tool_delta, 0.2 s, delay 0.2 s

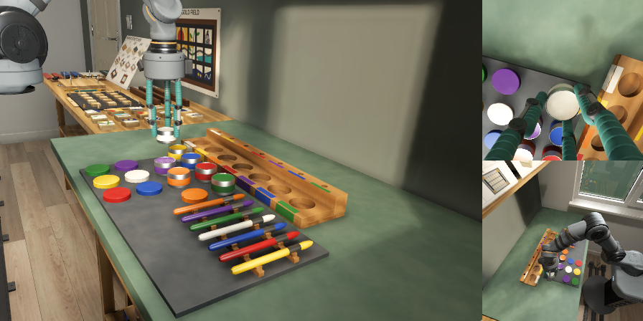R -184 269 947, 1 100 1, -5 -1 100, 50. Base. Camera 1158, 2 34 94, 100 -5 0

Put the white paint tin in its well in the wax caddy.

R440579505499499500491 B500500500
